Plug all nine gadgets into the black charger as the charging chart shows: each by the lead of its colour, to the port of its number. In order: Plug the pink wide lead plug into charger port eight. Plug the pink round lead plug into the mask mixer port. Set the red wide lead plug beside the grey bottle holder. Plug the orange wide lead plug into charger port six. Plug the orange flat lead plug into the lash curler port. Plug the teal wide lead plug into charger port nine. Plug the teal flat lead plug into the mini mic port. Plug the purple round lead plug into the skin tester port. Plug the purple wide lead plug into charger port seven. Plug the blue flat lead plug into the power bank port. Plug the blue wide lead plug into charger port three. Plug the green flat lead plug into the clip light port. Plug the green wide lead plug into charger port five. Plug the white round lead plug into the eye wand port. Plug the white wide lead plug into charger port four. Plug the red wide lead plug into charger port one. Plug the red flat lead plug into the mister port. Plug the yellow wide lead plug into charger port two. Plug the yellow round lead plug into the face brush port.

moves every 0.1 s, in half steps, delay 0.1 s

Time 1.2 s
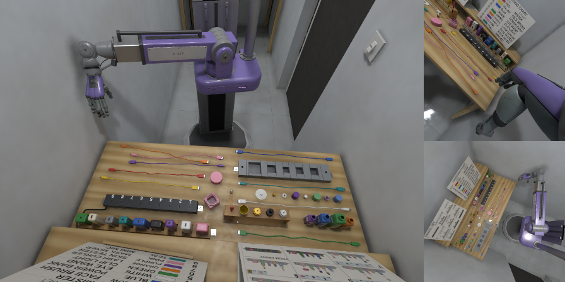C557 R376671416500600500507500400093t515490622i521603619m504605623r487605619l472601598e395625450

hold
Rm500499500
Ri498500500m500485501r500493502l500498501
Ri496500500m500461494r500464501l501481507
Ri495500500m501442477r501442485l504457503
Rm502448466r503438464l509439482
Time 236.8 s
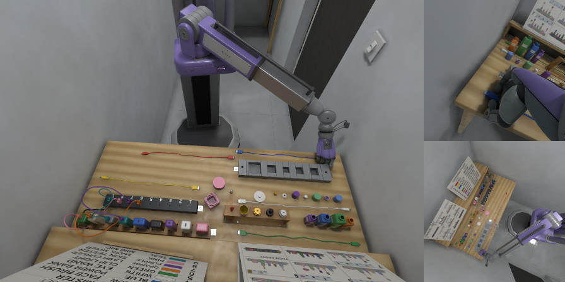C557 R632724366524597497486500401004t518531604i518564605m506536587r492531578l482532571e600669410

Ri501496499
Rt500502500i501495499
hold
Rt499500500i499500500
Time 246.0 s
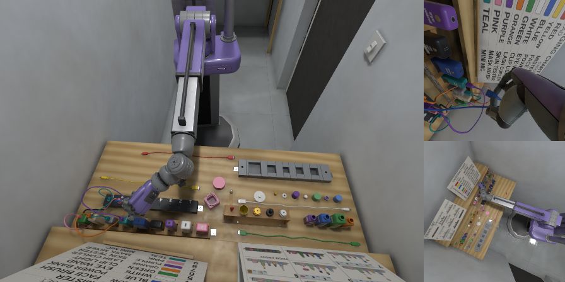C557 R422671303413547515482498402000t518536604i519559604m507532569r492529564l483531556e470642349

R492546472
R496542488t501507495i502492495
R499540497t500504497i501495497
R499538502t500503498i501496498
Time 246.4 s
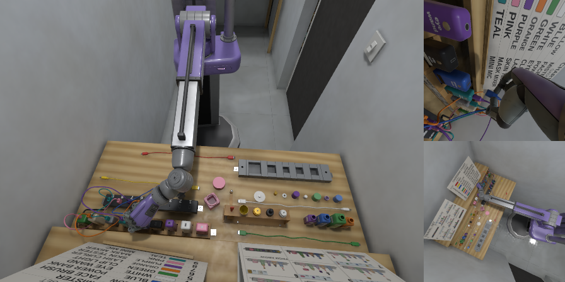C557 R420683296412546515482498402000t518536604i519559604m507532569r492529564l483531556e469651341

R501532503
R499522502
R499510502m500500501
hold
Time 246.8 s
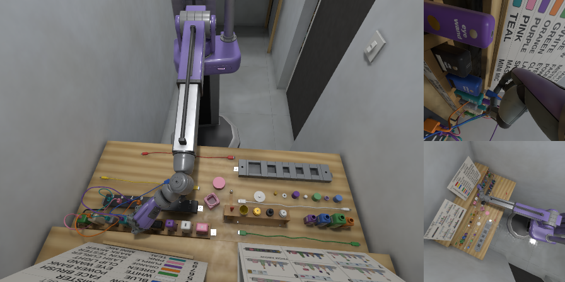C557 R420689296412546515482498402000t518536604i519560604m507532569r492529564l483531556e469658341

hold
R499498502
hold
hold
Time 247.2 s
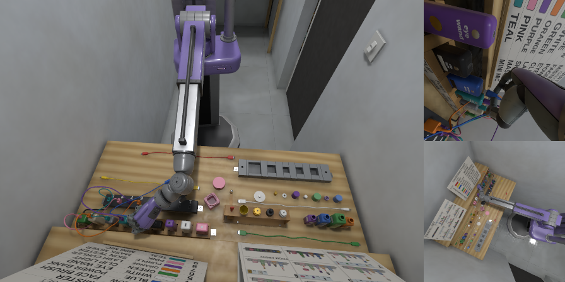C557 R420690296412546515482498402000t518536604i519560604m507532570r492529564l483531556e469658341

R501498503
hold
R501498503499500502500
hold
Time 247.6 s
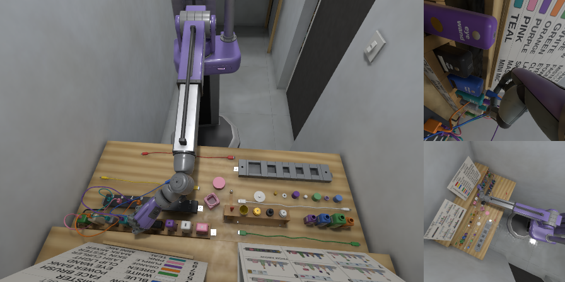C557 R420690296412546515482498402000t518536604i519560604m507532570r492529564l483531556e469658341

hold
hold
R498498499501500498500
R499500497503498499500
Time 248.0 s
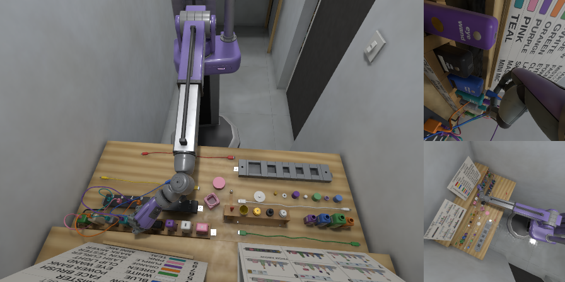C557 R421690296412545515482498402000t518536604i519560604m507532570r492529564l483531556e469659341

R501502498
R500502500
R499502502
R499504504
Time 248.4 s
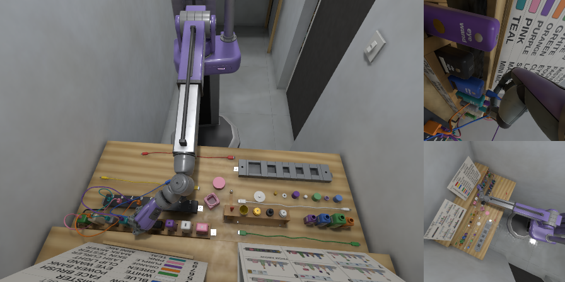C557 R421690295412545514483499401000t518536604i519560604m507532570r492529564l483531556e469659340

R499506502
R499506502
Ri500494497
Rt502504497i501493496
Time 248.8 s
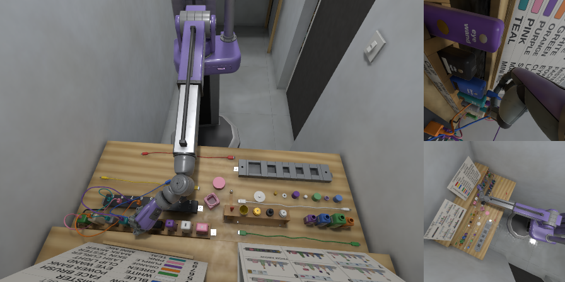C557 R421691295412545514483499401000t517536603i519560604m507532570r492529564l483531556e469660340

Rt502505497i501492496
Rt502507496i502491495
Ri502490495
Rt502511493i503487492l500500501
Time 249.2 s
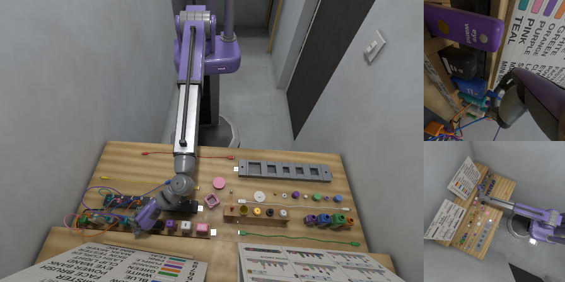C557 R421692295412545514483499401000t518536603i519559604m507532570r492529564l483531556e469660340

R504502501498500499500t503518488i504482487m500500501l501500502
R506502502t503521485i504480484
R508502501496500501500t504522484i505479484m500501500l501500501
R508504501496502501500m500500499
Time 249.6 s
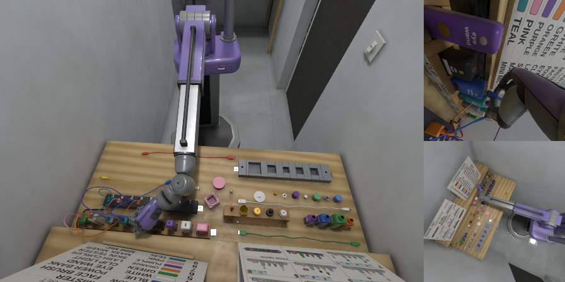C557 R421692295412546514483498401000t517536604i519558603m507532571r493529564l483531557e469660341

R506506502
R502510501498502499500
R500510500
R497510501500502500500
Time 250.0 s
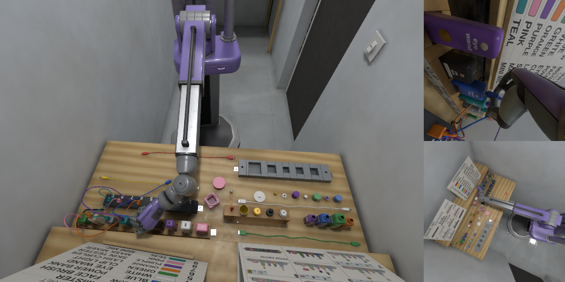C557 R422692295412546514482495402000t517537604i519559604m507532570r493529564l483531557e471661341

R497510501
hold
hold
R497510501500502500500
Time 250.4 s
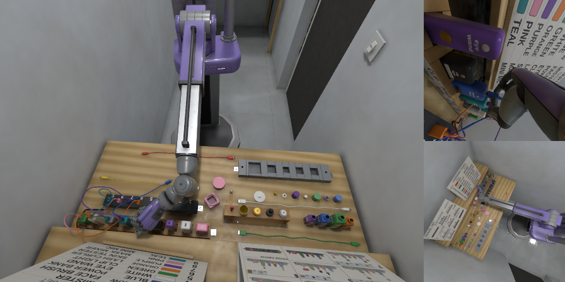C557 R422692295412546514481495402000t517537604i519559604m507532570r493529564l483531557e471662340

hold
R497512501502502501500
R497514501
R499514502500502500500
